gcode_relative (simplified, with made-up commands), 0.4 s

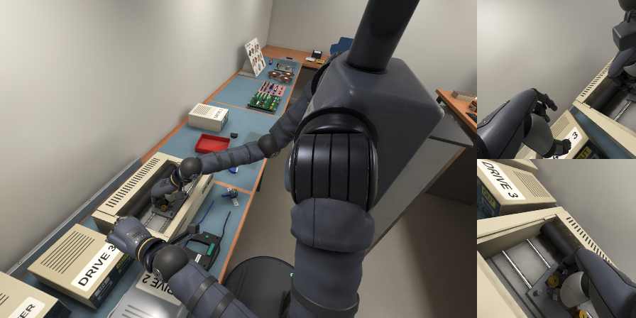R 519 61 60, 0 0 -100, 94 34 0, 8, tips 15 31 124, 16 64 126, 7 45 69, -10 41 62, -21 40 56. L 487 262 181, 57 -6 -82, -78 26 -56, 40, tips 15 -9 124, 15 -84 126, 6 -44 74, -10 -40 66, -22 -39 60. Base. Camera 130 491 764, 21 -74 -63, -93 -35 10

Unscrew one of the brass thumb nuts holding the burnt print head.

T1 G91 G1 X0.0 Y0.0 Z0.0 A0.0 B0.0 C0.0 S0.0
T1 M100 (thumb) -4.1 12.2 -4.4
T1 M100 (index) 2.2 -13.8 -5.2
T2 G91 G1 X0.0 Y0.0 Z0.0 A0.0 B0.0 C0.0 S39.3
